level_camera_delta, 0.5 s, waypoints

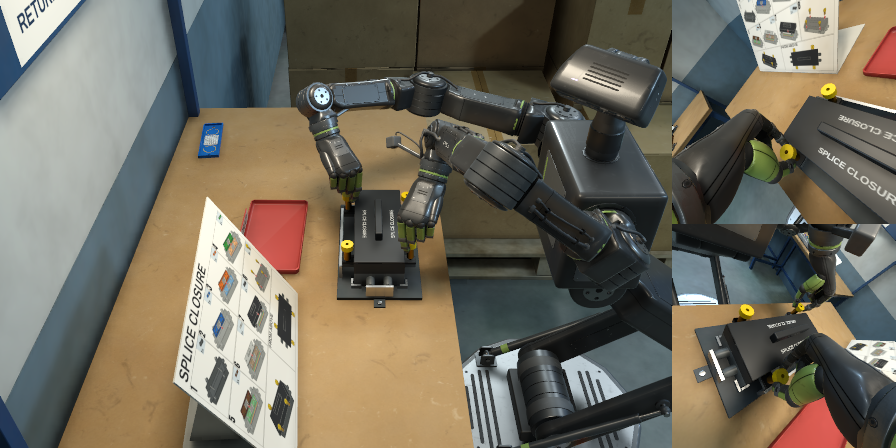R 5 903 1223, 0 100 -2, 54 -2 -84, 9, tips 15 30 124, 15 64 125, 7 45 63, -10 42 56, -22 42 51. L 130 901 1049, -1 100 -1, 48 1 88, 10, tips 15 -29 124, 15 -63 125, 7 -45 63, -10 -42 56, -22 -42 51. Base. Camera 996, -2 63 78, 100 2 0

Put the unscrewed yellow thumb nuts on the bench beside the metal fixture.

R501497499501499500491t501514496i502487496m500500500r500500500l501499501 L501498500500499500490t502486496i502513495m500500500r500501501l501500501 B500500500
